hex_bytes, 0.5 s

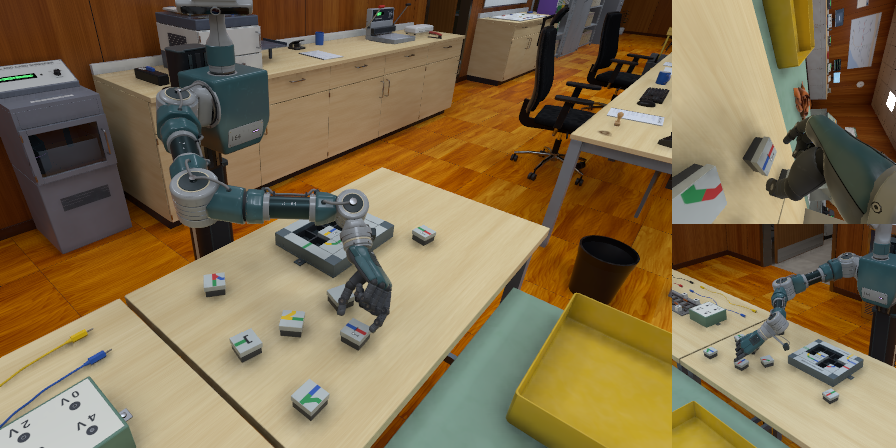R 66 605 626, -38 76 -52, 81 0 -58, 40, tips 15 9 124, 15 84 125, 6 44 74, -10 40 66, -21 39 59. Base. Camera 1515, 2 53 85, 100 -4 0

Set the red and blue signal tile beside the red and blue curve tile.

8988008F58077E3800BDC7FA862800800785800800800800800800800800800800800800800
